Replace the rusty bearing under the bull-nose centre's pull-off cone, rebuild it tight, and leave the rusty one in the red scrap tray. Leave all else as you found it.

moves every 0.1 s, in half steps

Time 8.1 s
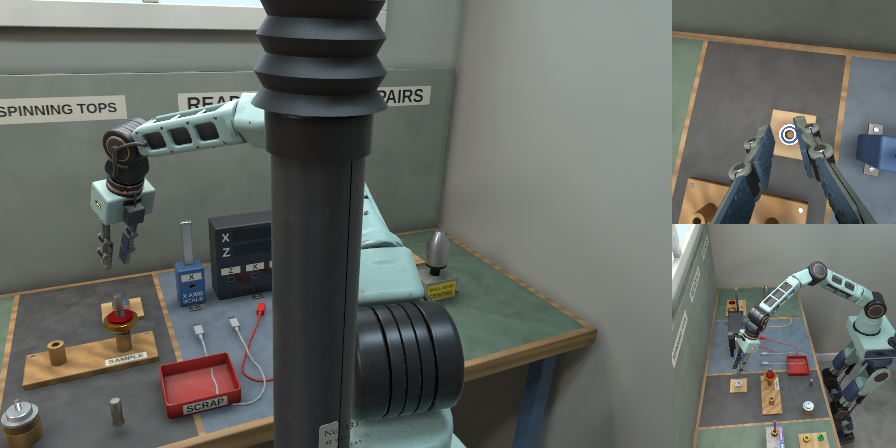C522 R396619495470591528567500574023e496541439

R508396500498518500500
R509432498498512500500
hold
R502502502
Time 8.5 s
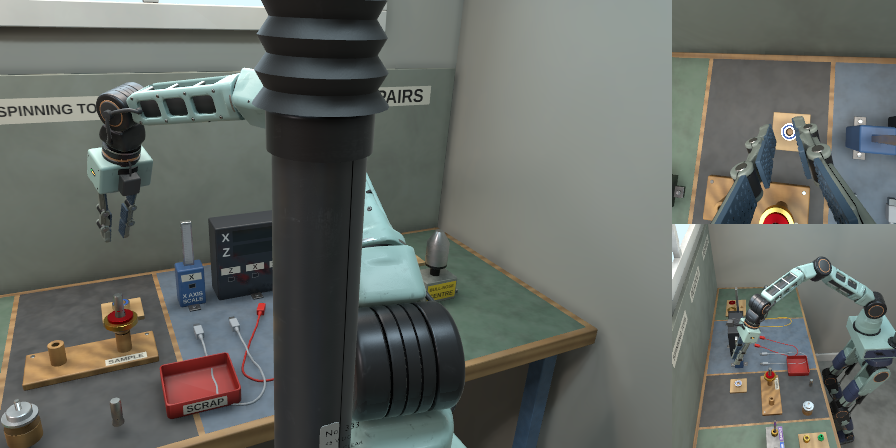C522 R397608494472591529572500569023e496535435

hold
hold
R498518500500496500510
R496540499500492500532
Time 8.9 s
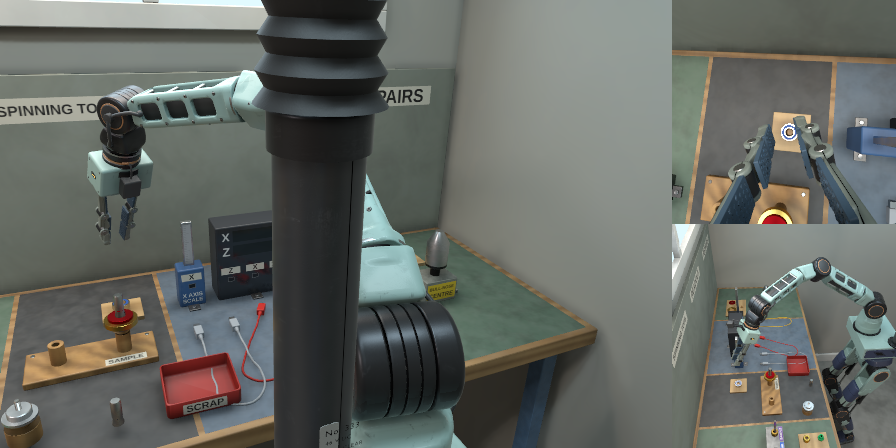C522 R397610494471591529571500571031e496536436

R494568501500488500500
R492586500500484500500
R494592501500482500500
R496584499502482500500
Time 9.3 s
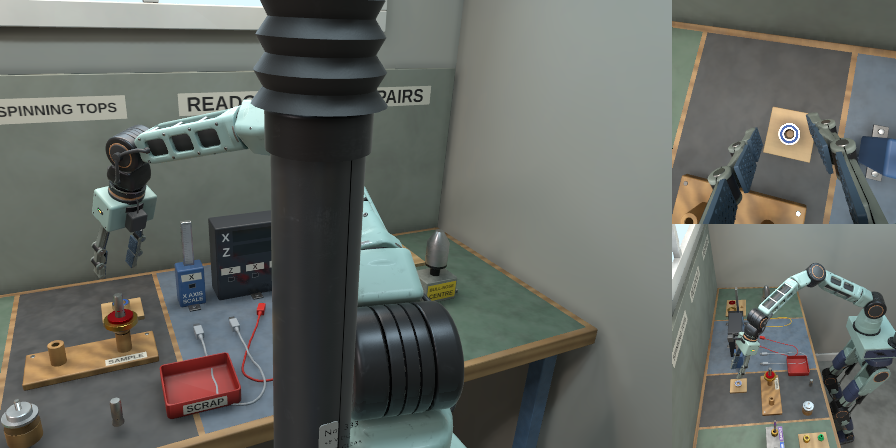C522 R396628494468592525562500578055e496543440

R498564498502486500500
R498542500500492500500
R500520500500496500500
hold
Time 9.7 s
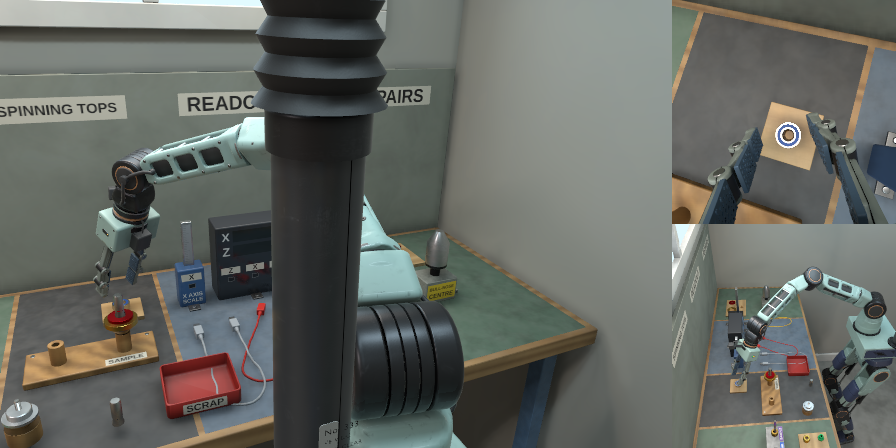C522 R395636494467591524557500582055e496549442

hold
hold
hold
R500520500
R500540500
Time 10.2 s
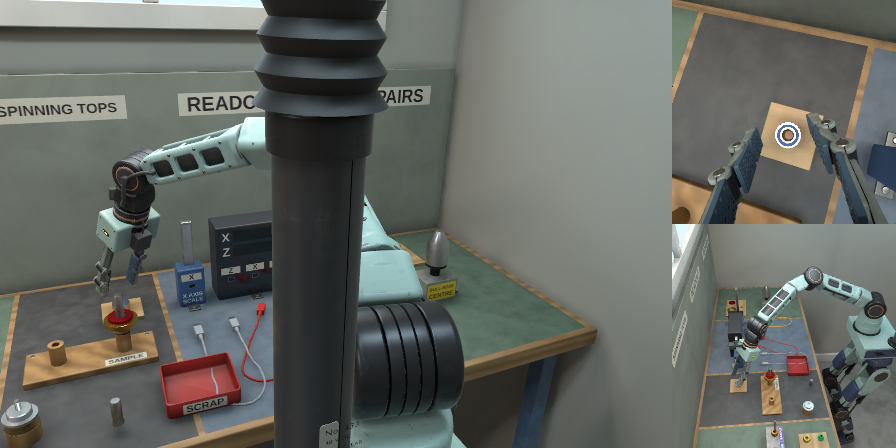C522 R396637494467591524557500582055e496549442

R500548500
R500540500500500502468
R500524500
R500510502500500500500
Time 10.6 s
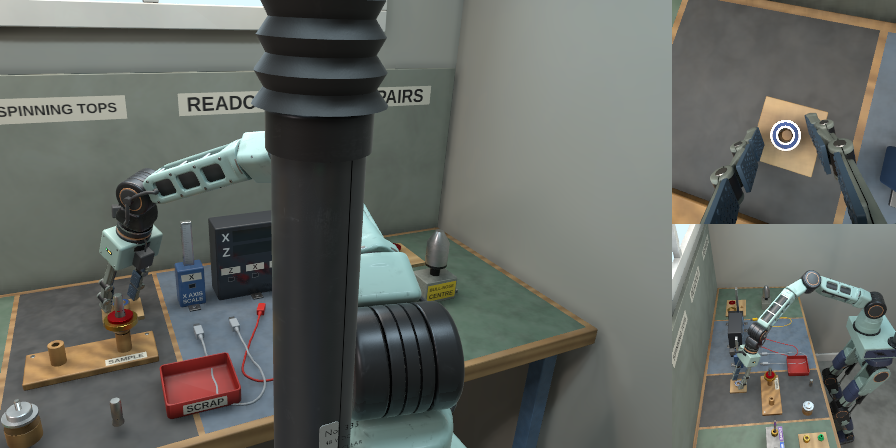C522 R396646494466591523557500582048e495553444

hold
hold
hold
hold
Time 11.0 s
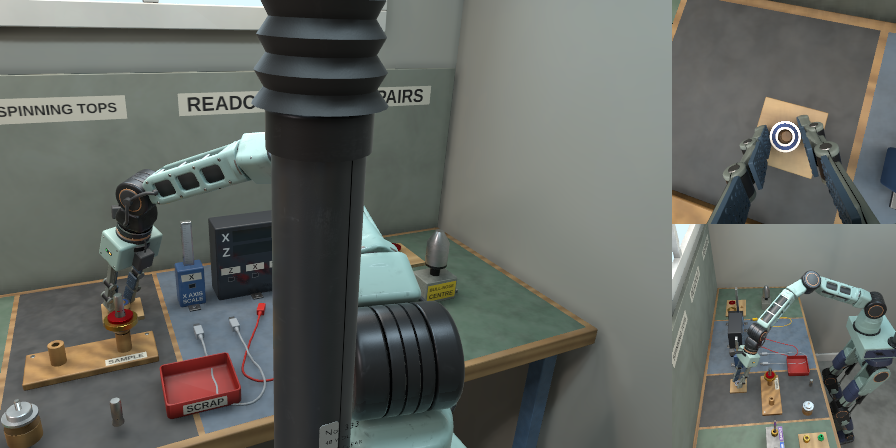C522 R395646494466591523557500582034e495553444

R500482500
R500462500500504500500
R502436500500508500500
R500420498500512500500
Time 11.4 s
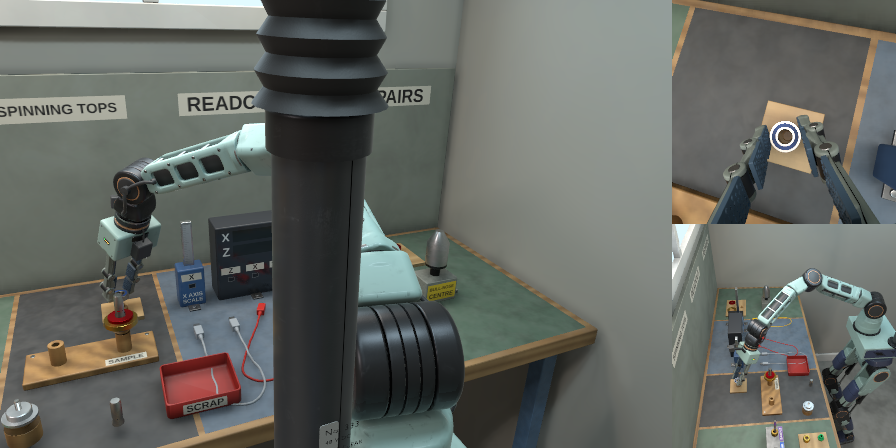C522 R396638494467591524560500580034e496549442

R500402500500514500500
R500394500500516500500
R504392499498516500500
R510394500500518500500
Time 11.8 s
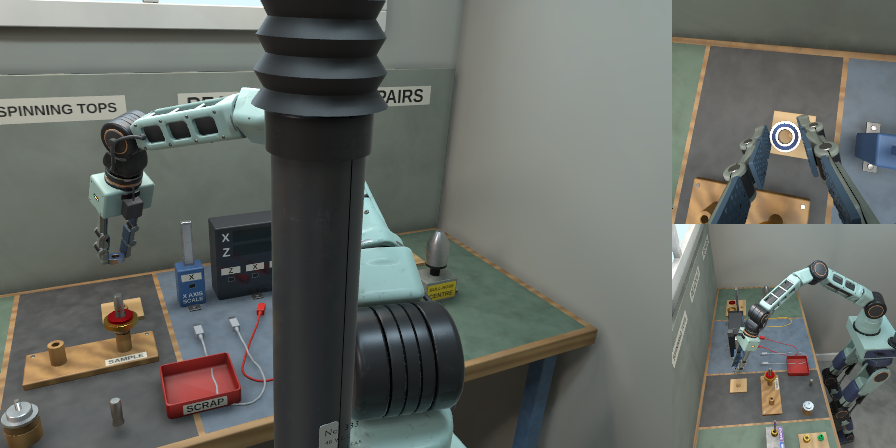C522 R396616494470591528569500573034e496539437

R527402497500520500500
R548412493500520498500
R577434492500520498500
R594460489498520500500
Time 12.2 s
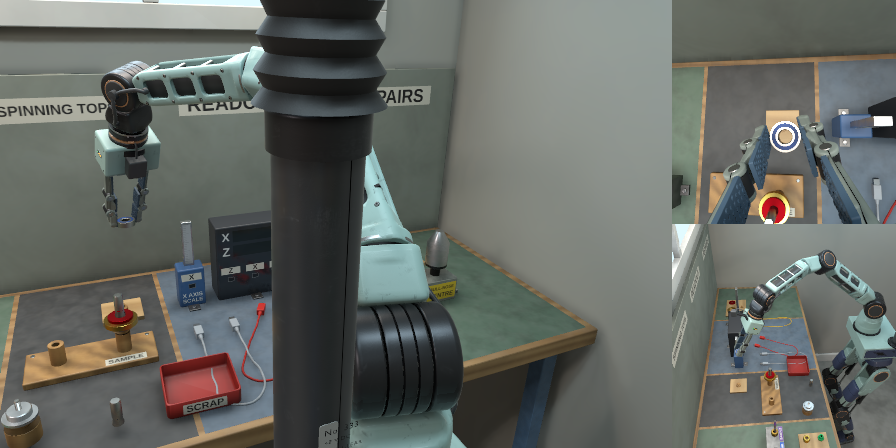C522 R406597493475591533579500562034e502526431

R604484489498520500500
R608498488498518500500
R608506488500516500500
R608508488498516500500
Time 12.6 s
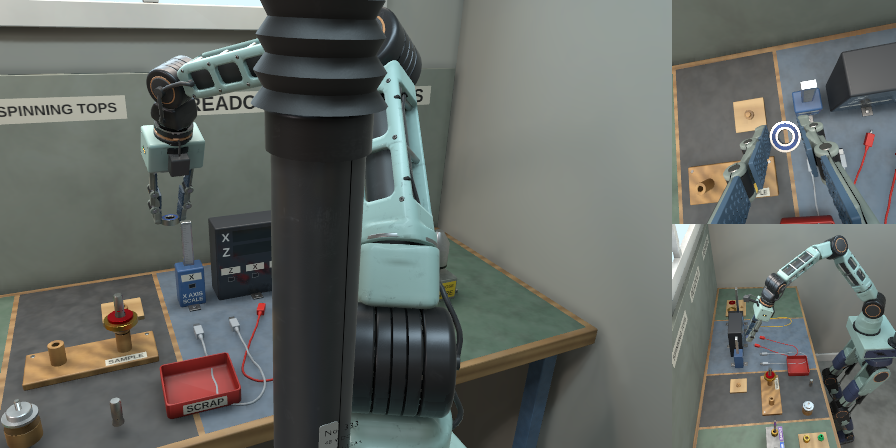C522 R429596491479591536586500550034e519514422

R608508488498516498500
R608508488498516498500
R608508488498516498500
R608506488498518500500
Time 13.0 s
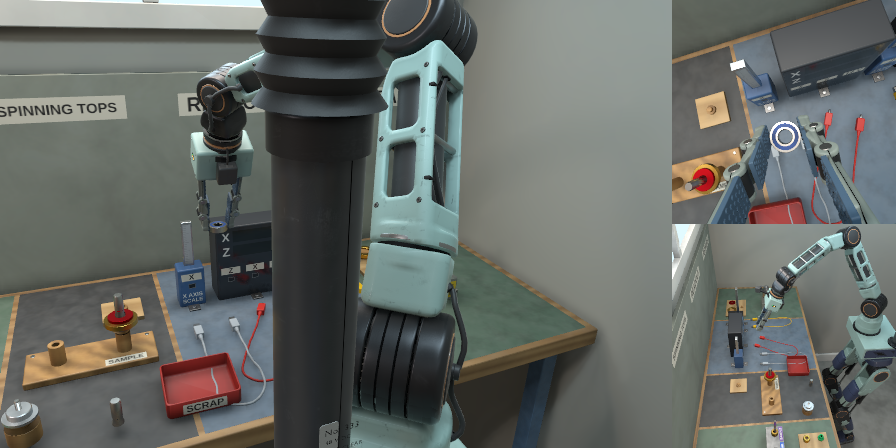C522 R453598488484591538592500539034e531506411

R606506488500516500500
R606508488500516498500
R608508488498516498500
R608508488498516500500
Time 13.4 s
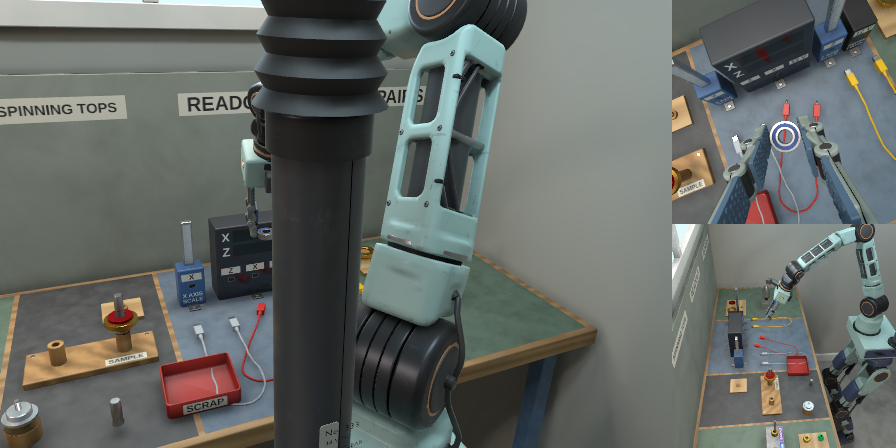C522 R476599486489591539596500528034e538500398

R608506488498516500500e528486448
R606506488500516498500e523488452
R606510488500518498500e517488452
R604514487500520500500e512490458
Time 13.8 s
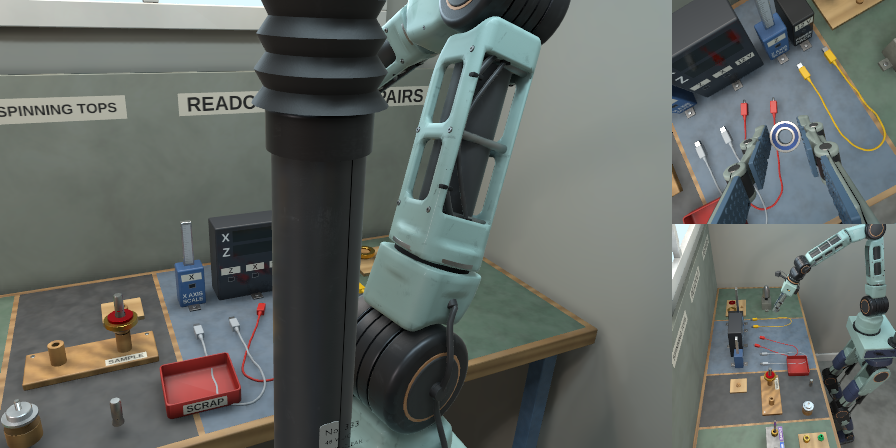C522 R500601483494591541599500515034e543497387

R596518488498518500500e510494469
R581524491498516500500
R554528494500510498500
R529528497500506498500
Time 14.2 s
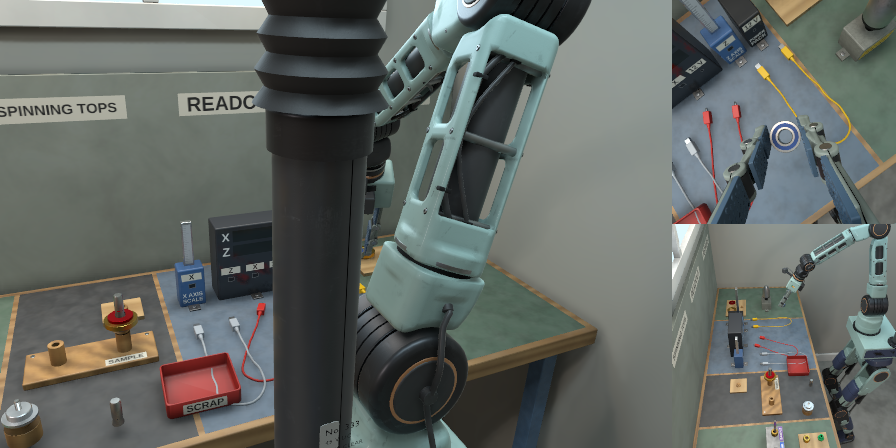C522 R517606481498591541600501504034e546497382

R509516498
hold
hold
hold
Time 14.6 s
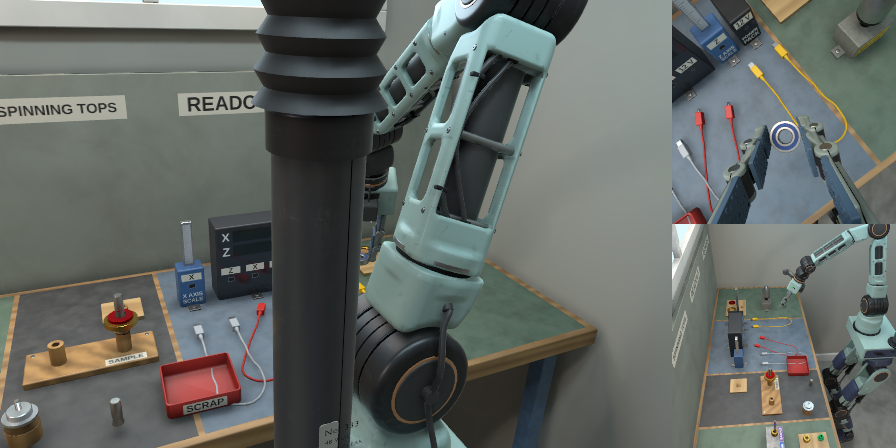C522 R518608481499591541600500503034e545497383

hold
B500497500
B500492500
B500487499
B500482499
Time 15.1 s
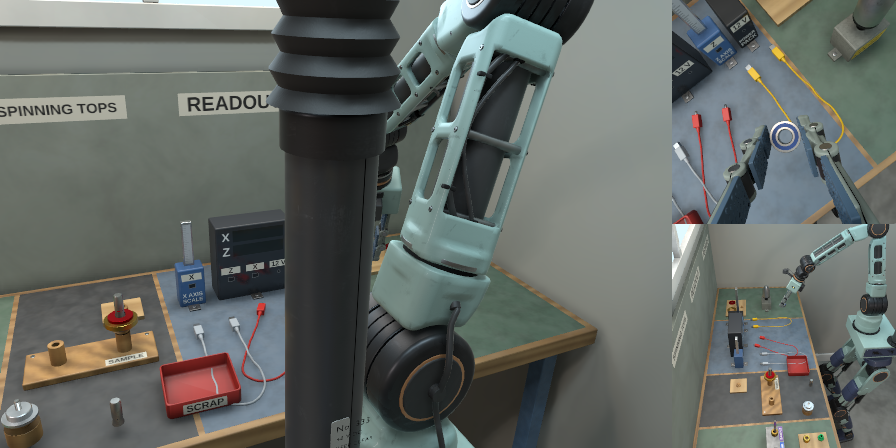C522 R521608482499591541600500503034e548497384

B500477499
B500473499
B500470499
B501467499
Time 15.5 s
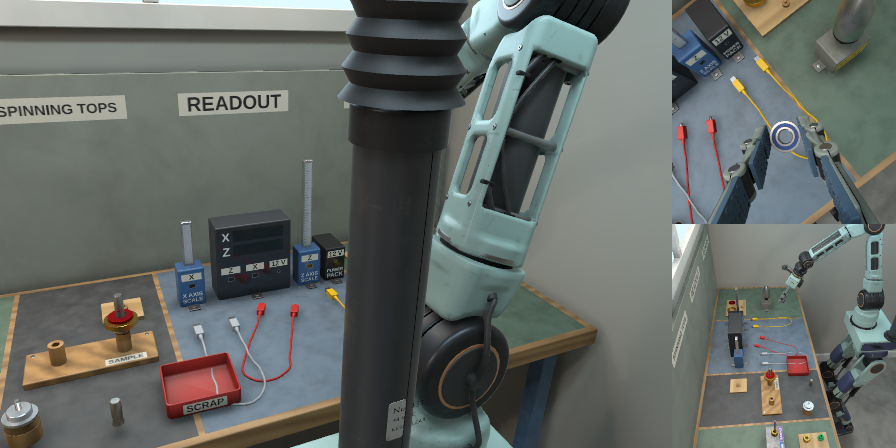C522 R531608487499591541600500503034e558497389

B501465499
B500464499
R500500500 B500464499
B500464498
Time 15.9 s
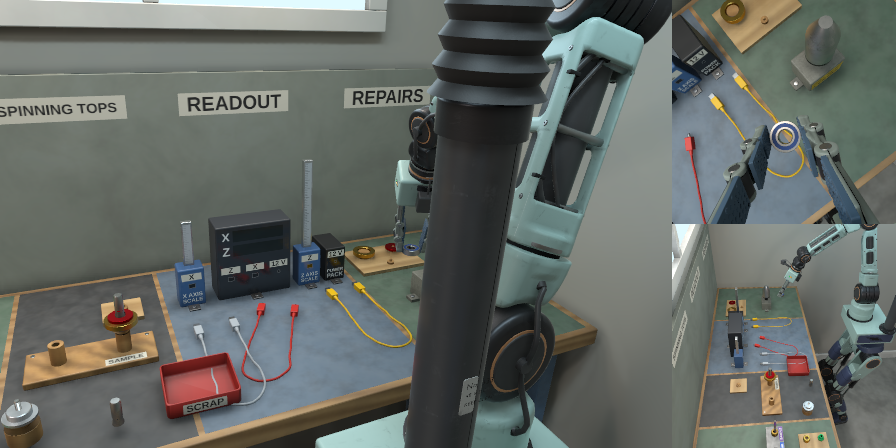C522 R546608494499591541600500502034e572497396

B500465498
B500467499
B500470499
B500474499
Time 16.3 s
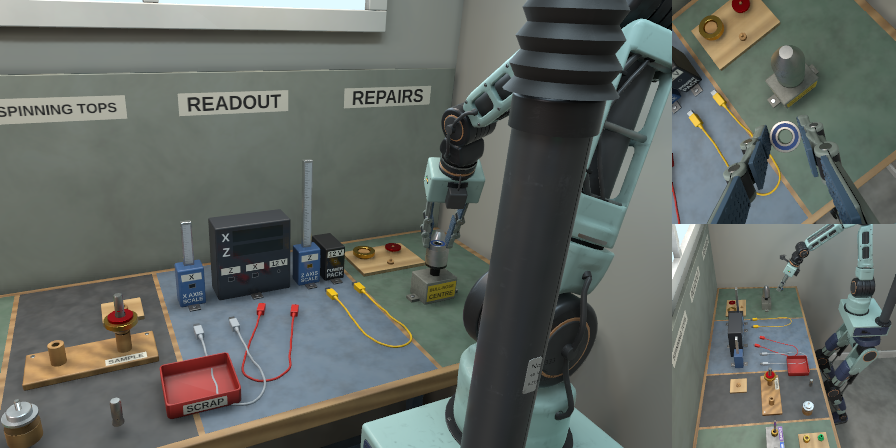C522 R560608500499591541600500502034e586497402

B500478499
B500483500
B500488500
B501493500
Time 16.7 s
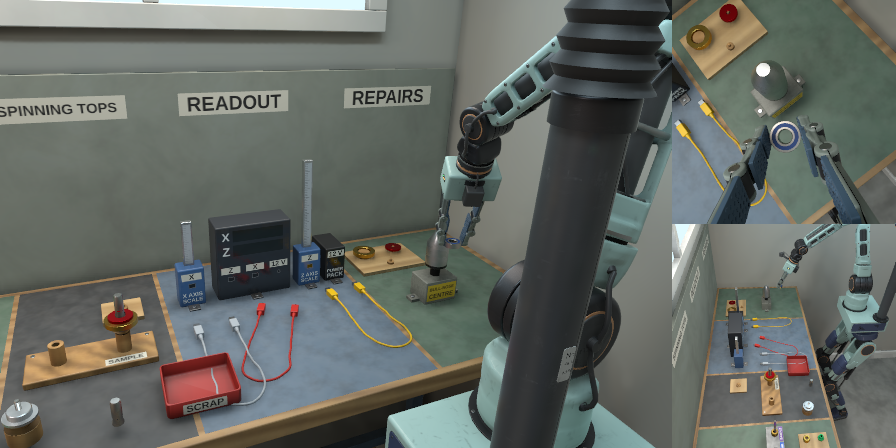C522 R567608503499591541600500502034e593497405

hold
hold
hold
hold
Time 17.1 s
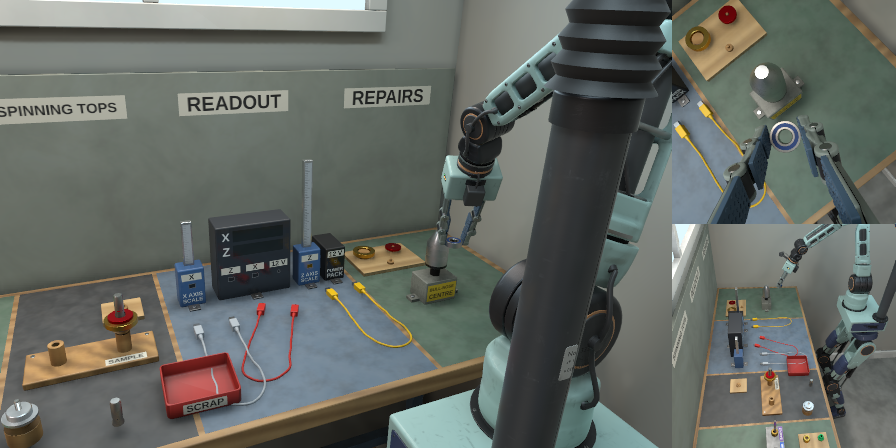C522 R567608503499591541600500502034e593497405

hold
R503488505
R510478512500502500500
R529488530498504500500
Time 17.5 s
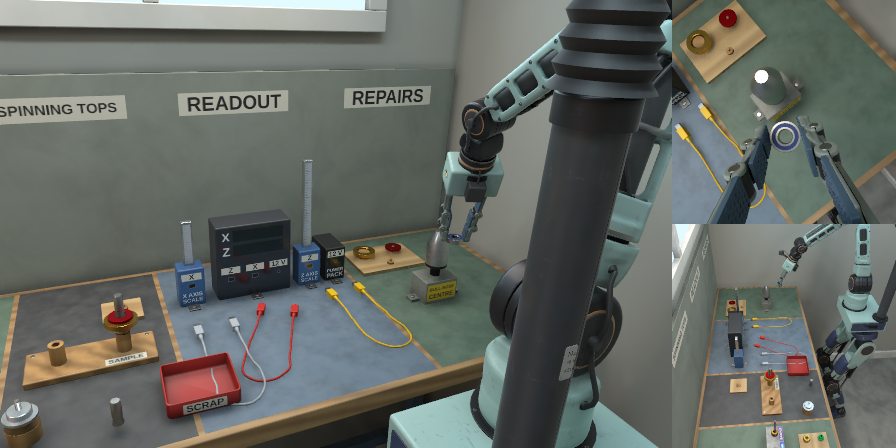C522 R568606505500591541600500501034e594497405

R546510549498506500500
R559528566500508500500
R564534569500508500500
R564542569500508500500
